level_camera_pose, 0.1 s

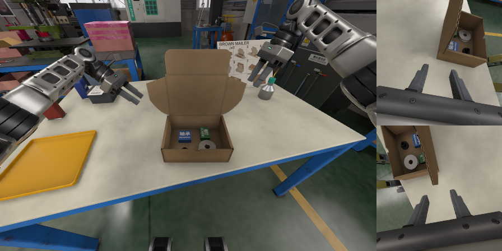R 253 202 468, -34 94 -4, 0 4 100, 45. L -211 274 462, 72 70 -3, 0 -5 -100, 45. Base. Head 0 43. Camera 450, 0 68 73, 100 0 0
R563550367466594496500504600045 L447569366572570497500495400045 B500500500 E500500

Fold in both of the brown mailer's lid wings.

R560552367466594496500504600045 L450567365572570498501497400045 E501500
